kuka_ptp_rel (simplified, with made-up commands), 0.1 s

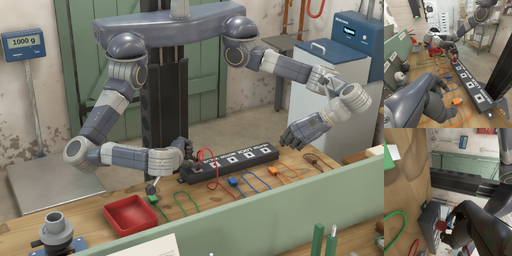R joints 53 53 -74 89 122 -110 -152, 340 -102 67, -4 86 -52, -100 -1 5, 15, tips 15 26 124, 15 68 125, 7 44 72, -10 41 64, -22 40 58. L joints 35 80 -69 60 118 -109 -46, 460 163 128, -51 0 -86, 0 100 0, 24, tips 15 -20 125, 15 -74 125, 6 -43 74, -10 -40 66, -21 -39 60. Torso joints 470. Base. Camera 1516 -717 900, -78 40 -48, 46 89 0

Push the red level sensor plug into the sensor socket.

R: PTP_REL {A1 -0.44, A2 0.44, A3 0.50, A4 0.00, A5 0.89, A6 -0.08, A7 1.23}
R: GRIP(10.4)
R: SET_thumb({thumb_x 0.7, thumb_y 4.4, thumb_z 0.0})
R: SET_index({index_x 0.2, index_y -3.9, index_z 0.2})
R: SET_middle({middle_x 0.0, middle_y -1.3, middle_z 1.5})
R: SET_ring({ring_x 0.1, ring_y -0.7, ring_z 1.4})
R: SET_little({little_x 0.8, little_y -1.0, little_z 1.8})
L: GRIP(23.9)
